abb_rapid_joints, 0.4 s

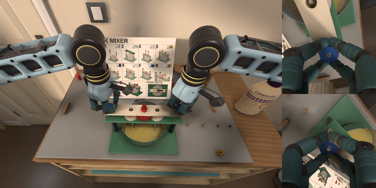R joints 98 47 -87 123 99 -94 -58, 379 -129 1058, 1 0 -100, -69 72 0, 0, tips 19 -6 130, 19 6 130, -19 6 130, -19 -6 130. L joints 94 42 -83 119 97 -97 59, 385 110 1058, 0 1 -100, -94 33 0, 0, tips 19 6 130, 19 -7 130, -19 -6 130, -19 6 130. Torso joints 732. Base. Head 0 50. Camera 131 0 1428, 64 0 -77, 0 -100 0
T_ROB_R: MoveAbsJ [97.7,47.1,-86.6,122.7,98.9,-94.5,-57.5], vmax, fine, tool0;
T_ROB_R: g_MoveTo 0.0;
T_ROB_R: Set_thumb [19.2,-6.1,129.7];
T_ROB_R: Set_index [18.6,6.0,130.1];
T_ROB_R: Set_middle [-18.6,5.9,129.8];
T_ROB_R: Set_ring [-18.6,-5.8,129.9];
T_ROB_L: MoveAbsJ [93.8,41.8,-83.0,119.4,97.0,-97.3,59.0], vmax, fine, tool0;
T_ROB_L: g_MoveTo 0.0;
T_ROB_L: Set_thumb [19.2,6.2,130.1];
T_ROB_L: Set_index [18.6,-6.8,130.2];
T_ROB_L: Set_middle [-18.6,-6.2,130.2];
T_ROB_L: Set_ring [-18.6,6.5,130.1];
Set_torso [732.3];
Set_base [0.0,0.0,0.0];
Set_head [0.1,50.0];

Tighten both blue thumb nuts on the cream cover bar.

T_ROB_R: MoveAbsJ [100.3,46.7,-89.1,122.5,100.0,-93.3,-1.6], vmax, fine, tool0;
T_ROB_R: Set_thumb [18.2,-7.1,129.7];
T_ROB_R: Set_index [18.6,6.2,129.1];
T_ROB_R: Set_middle [-18.6,6.1,130.5];
T_ROB_R: Set_ring [-18.6,-6.5,130.9];
T_ROB_L: MoveAbsJ [91.2,41.6,-80.2,119.5,95.8,-98.8,2.6], vmax, fine, tool0;
T_ROB_L: Set_thumb [18.2,8.2,130.1];
T_ROB_L: Set_index [18.6,-7.5,130.0];
T_ROB_L: Set_middle [-18.6,-6.9,130.1];
T_ROB_L: Set_ring [-18.6,7.5,130.1];
Set_base [-0.1,0.0,0.0];
